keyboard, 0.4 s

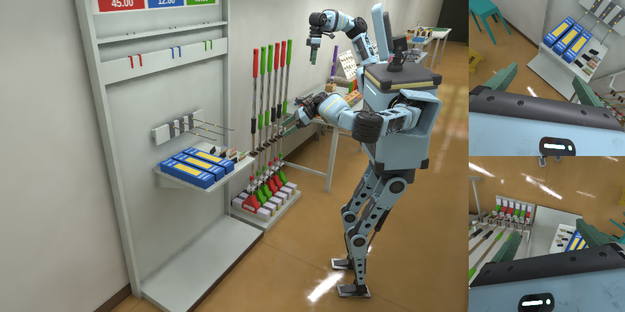R 429 389 1872, -4 100 -6, -13 -7 -99, 110. L 238 615 1450, -76 64 7, 9 -1 100, 110. Base. Camera 961, 0 46 89, 100 0 0

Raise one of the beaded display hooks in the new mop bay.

R> a4 r5 w16 k11 e8 j5
